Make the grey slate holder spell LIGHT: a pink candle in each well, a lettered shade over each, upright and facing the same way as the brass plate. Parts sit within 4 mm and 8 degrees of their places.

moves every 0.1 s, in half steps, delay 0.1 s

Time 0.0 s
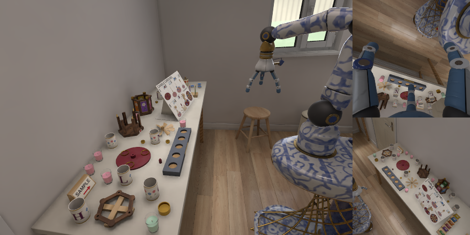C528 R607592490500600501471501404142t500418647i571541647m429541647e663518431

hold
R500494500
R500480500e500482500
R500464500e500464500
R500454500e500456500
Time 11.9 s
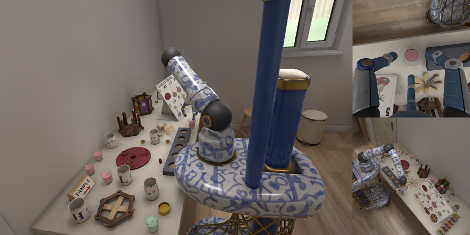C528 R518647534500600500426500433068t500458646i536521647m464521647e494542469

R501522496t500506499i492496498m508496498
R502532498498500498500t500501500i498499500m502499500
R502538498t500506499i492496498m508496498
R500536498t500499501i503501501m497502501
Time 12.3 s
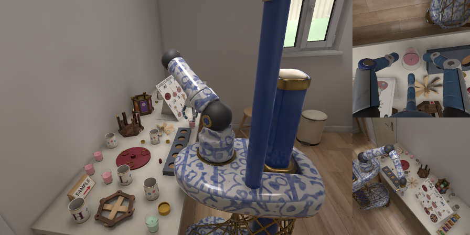C528 R518654534500600499426500433059t500461646i532519646m468518646e494545471

R500526500
R500514500
hold
Ri501501500m499500500
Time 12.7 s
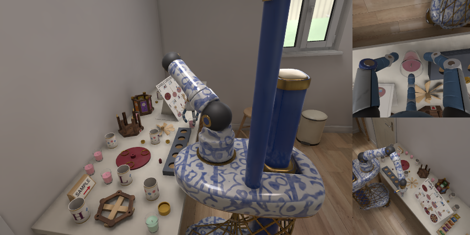C528 R518657534500600499426500433063t500461647i534519647m466520647e494547472

hold
Rt500503500i497499500m502498500
Rt500505500i496498500m504497500
Rt500505500i496498500
Rt500505500i496497500m504498500
Rt500505500i496497500m505498500
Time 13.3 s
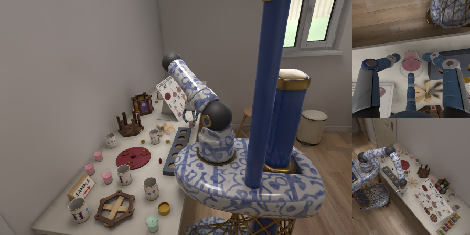C528 R518657534500600499426500433054t500466647i531518647m469517647e494547472

Rt500505500i496497500m504498500
Rt500505500i496498500m504498500
Rt500505500i495498500m504497500
Rt500501500i496498500m504498500
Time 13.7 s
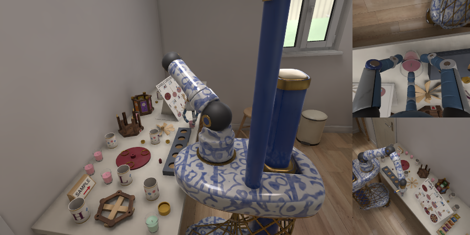C528 R518657534500600499426500433044t500471647i526515647m473515647e494547472

Rt500502499i499499499m501499499
Rt500505498i495497498m505497498
Rt500509497i491495496m509495496
R500498500t500510497i488494496m512493496
R500490500
R500478500
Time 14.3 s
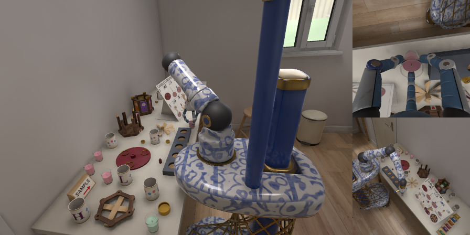C528 R518657534500600499426500433041t500473646i525514646m475515646e494546472

R500464498e495480485
R497450494i490493496e494474479
R489436486e494462466
R481428473e490452455
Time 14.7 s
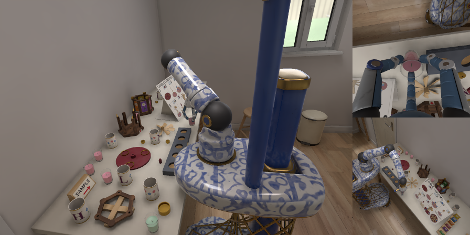C528 R517648533500600500426500433041t500473647i525514646m475515646e493540467

R471430458500498500500e486448443
R460438446e483448434
R455460439
R455484441
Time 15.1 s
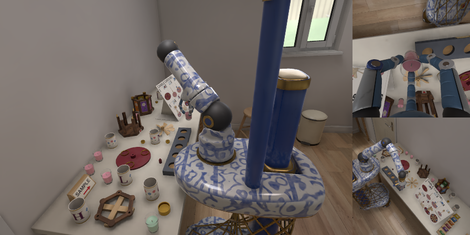C528 R510634523500600500426500433041t500473647i525514646m475515646e490529454

R463508451
R474524468
R485530482
R492528489
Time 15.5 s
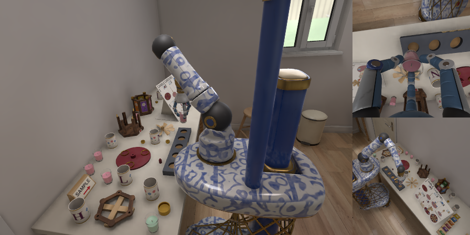C528 R503637514500600500426500433041t500473647i525514646m475515646e488528449

R497522496
R500514498
R500506500
hold
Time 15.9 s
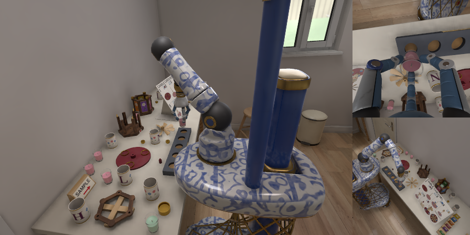C528 R502641513500600500426500433041t500473647i525514646m475515646e487529450

R500500500
hold
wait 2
R502506498
R504518497
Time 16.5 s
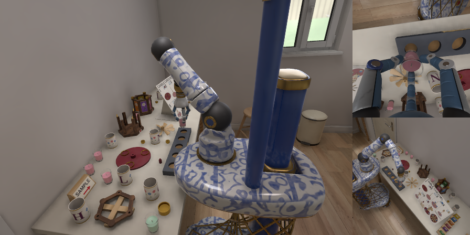C528 R502641513500600500426500433041t500473647i525514646m475515646e487529450

R504532499i489495496m510493496e490518514
R504538499
R502534500
R502526500
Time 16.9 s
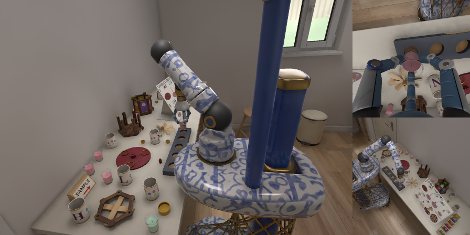C528 R503648513500600500426500433041t500473647i525514646m475514646e486533454

R500518500
R500514500
R500510498
hold
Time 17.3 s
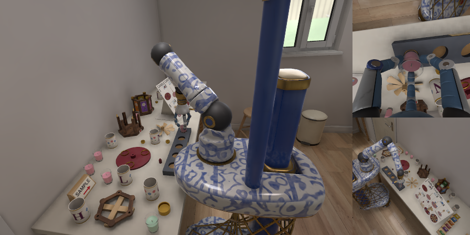C528 R503653513500600500426500432041t500473647i525515646m475514646e485535456

R500500500
hold
R500500500
hold
R500500500t500507498i492495497m508495497
Rt500502499i497498499m503498499
Rt500499500i501500500m499500500
Rt500499500i501501500m499501500
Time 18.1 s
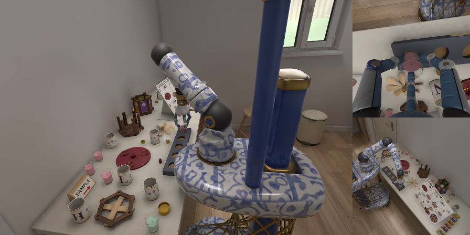C528 R503653512500600500426500432044t500471647i526515646m473515647e485535456

Rt500498500i502501500m498501500
Rt500498500i502502500m498501500
Rt500493500i505503500m495503500
Rt500492500i506503500m495503500
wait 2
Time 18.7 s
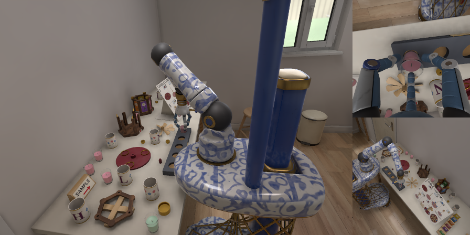C528 R503653513500600500426500432056t500464647i531518647m469518647e485535456

Ri501501500
hold
hold
R500488500t500495500i504502500m496503500
R500476500500502500500
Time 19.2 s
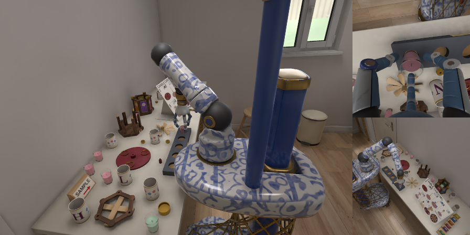C528 R503652513500600500426500432061t500461647i533519647m467519647e486534455

R495462497
R489450494500502500500t500499500m498501500
R472452489500506498500i501501500e487482462
R454466479498510498500e477490457
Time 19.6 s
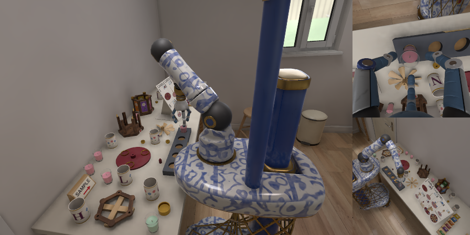C528 R500643511500600500424500435068t500457647i536521646m464521647e485530449

R432480471498514500500e472496454
R419490465500518500500
R408496461500520498500
R404500458498522498500
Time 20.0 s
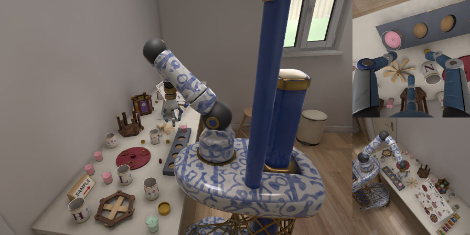C528 R483640504500600500416500445069t500458647i537521646m463521647e478529438

R404500458498522500500e461514452
R404500459500520500500e463518451
R404500459500520500500e468520455
R404500458498522500500e468522457
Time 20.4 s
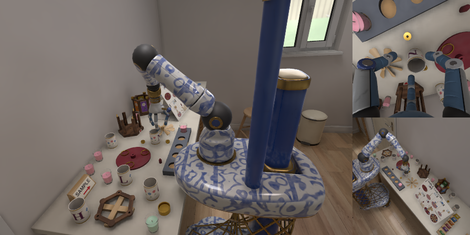C528 R461640495501600500409501459069t500458647i537521646m463521647e470533427

R404500458498522500500e471524458
R404500459500522500500e471526462
R406500461500520500500e474528466
R406500459500520500500e475532470
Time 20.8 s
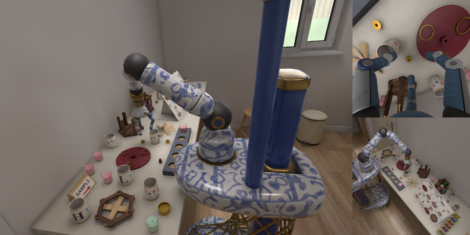C528 R439640486501600500403501475069t500458647i537521646m463521647e463539419

R406500459500522500500e477534473
R402500460500522502500e476536480
R404500459498522502500e477538484
R406500461498522500500e478542490
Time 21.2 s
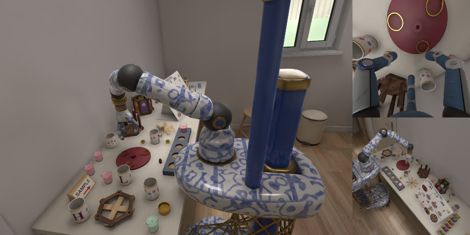C528 R417640477501600500400501492069t500458647i537521646m463521647e458548413

R406500461500520500500e479546495
R406500461500520500500
R408498463500520502500
R411500466500520502500
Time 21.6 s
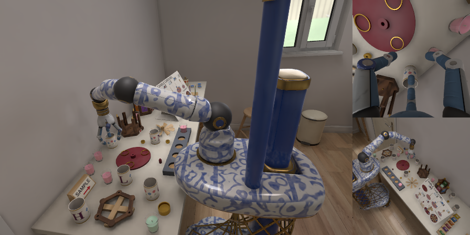C528 R396640468501600500400501507069t500458647i537521646m463521647e453559414

R429508474498516502500
R444516481498514502500
R463524488500510502500
R481528495
